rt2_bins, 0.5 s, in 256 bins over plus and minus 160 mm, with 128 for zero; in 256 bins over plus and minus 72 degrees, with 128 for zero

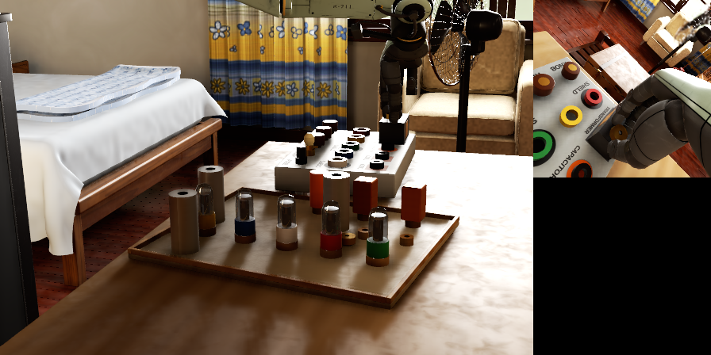R 683 294 112, 0 0 -100, -22 97 0, 21, tips 19 37 149, 31 78 150, 8 75 151, -13 49 79. Camera 911 -1252 433, -29 91 -28, 95 30 -2

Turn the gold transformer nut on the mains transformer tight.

0 127 128 128 127 128 86 251 130 142 122 127 118 125 127 122 124 128 128 125
